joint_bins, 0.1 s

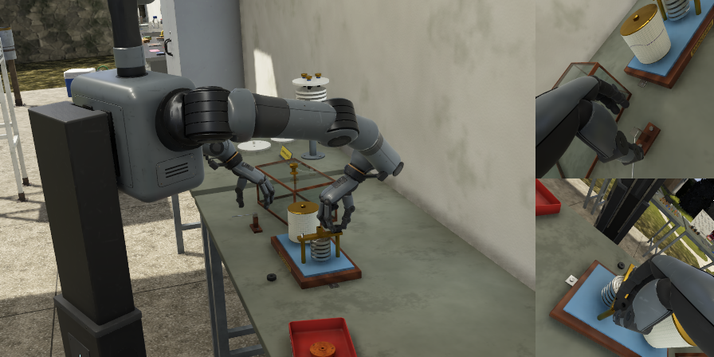R joints 75 35 -109 46 -40 85 37, 535 -141 127, -1 -1 -100, -90 44 0, 17, tips 15 27 123, 25 61 125, 6 61 124, -13 42 56. L joints 33 66 -60 102 76 -33 -15, 548 225 92, 0 0 -100, -62 78 0, 64, tips 17 -6 124, 27 -87 125, 6 -87 124, -16 -87 121. Torso joints 832. Base. Camera -629 -1216 837, 61 71 -34, 74 -67 -6

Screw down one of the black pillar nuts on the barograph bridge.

123 144 134 148 135 102 159 5 128 128 128 128 128 128 128 128 128 128 128 128 128 128 128 128 128 128 128 171 128 128 128 128 128 128 128 128 128 128 128 128 128 128 128 128
